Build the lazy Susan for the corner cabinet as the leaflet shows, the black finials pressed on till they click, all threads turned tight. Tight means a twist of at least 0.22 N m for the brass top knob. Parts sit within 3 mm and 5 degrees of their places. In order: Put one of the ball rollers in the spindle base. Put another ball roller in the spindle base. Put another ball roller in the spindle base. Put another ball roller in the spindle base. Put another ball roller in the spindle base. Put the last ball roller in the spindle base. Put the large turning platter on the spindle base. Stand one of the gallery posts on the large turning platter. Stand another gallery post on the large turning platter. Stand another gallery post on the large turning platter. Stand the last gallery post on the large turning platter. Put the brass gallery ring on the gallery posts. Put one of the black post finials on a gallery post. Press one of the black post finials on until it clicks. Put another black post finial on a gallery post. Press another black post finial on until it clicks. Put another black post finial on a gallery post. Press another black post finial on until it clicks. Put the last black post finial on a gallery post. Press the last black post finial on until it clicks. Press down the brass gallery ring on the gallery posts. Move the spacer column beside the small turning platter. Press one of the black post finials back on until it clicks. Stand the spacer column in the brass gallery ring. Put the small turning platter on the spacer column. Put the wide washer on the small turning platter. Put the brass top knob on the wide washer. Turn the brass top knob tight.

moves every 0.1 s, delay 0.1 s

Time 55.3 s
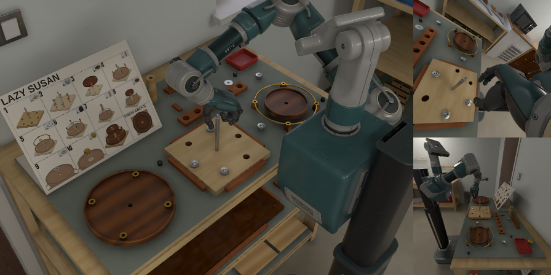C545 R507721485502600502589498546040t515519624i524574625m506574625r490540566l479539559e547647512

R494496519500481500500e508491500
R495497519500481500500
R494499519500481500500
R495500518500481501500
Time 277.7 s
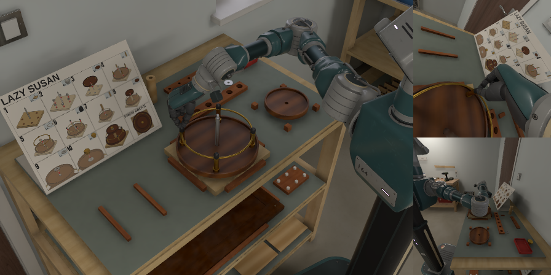C545 R479736496499600500401499490000t514543624i516553626m506544566r490542558l478541553e566698553

R501498499t501500499i500499499m500500504r500499503l500500502
R501494499t501492500i499506500m500500505r500498503l500499504
R501495499t501490500i499508500m500500505r500498504l501498503
Ri499507500m500500502r500500502l500499503
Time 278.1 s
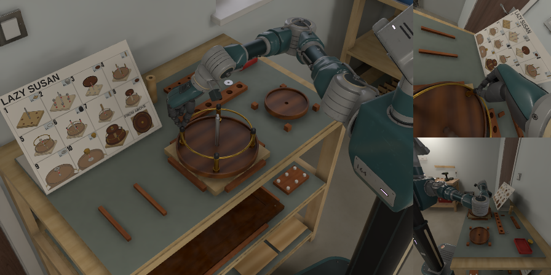C545 R479735496500600500401500490000t514541624i516554625m506544571r490540562l479540557e566698553

Rm500500501r500500502
R501492499r500501501
R501481499r500500501e495503498
R500468499
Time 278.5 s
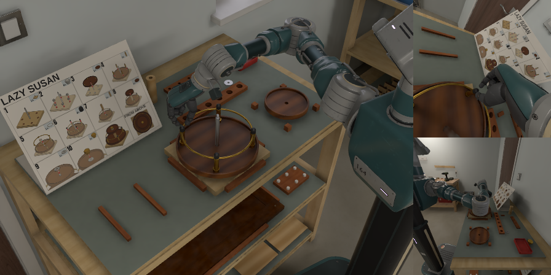C545 R480733496501600501401501490004t515533624i515561625m506544574r490540565l478539560e565698553

R500459498r500500501
R501459498
R501467499
R501479499
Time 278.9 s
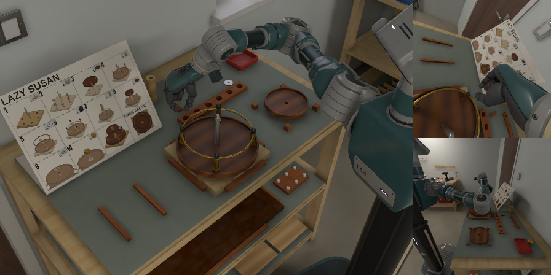C545 R479718496500600501401500490005t515533625i515561625m506544574r490540566l478539560e561697552

hold
hold
hold
hold
hold
